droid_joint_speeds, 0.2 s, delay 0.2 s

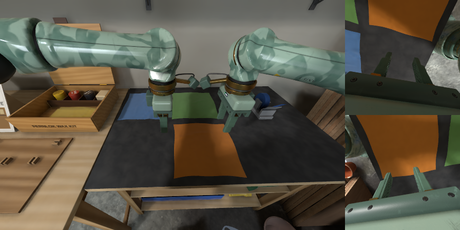R joints 116 41 -88 108 141 -118 16, 497 -169 153, 0 1 -100, 100 3 0, 50. L joints 127 15 -102 95 142 -100 19, 495 26 152, 0 1 -100, -100 -2 0, 50. Torso joints 199. Base. Head 0 42. Camera 214 -1 438, 74 0 -67, 0 -100 0

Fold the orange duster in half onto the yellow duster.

[0.00, 0.00, 0.00, 0.00, 0.00, 0.00, 0.00, 0.54, 0.00, 0.00, 0.00, 0.00, 0.00, 0.00, 0.00, 0.55, 0.000, 0.000, -0.083, 0.00, 0.00, 0.00]
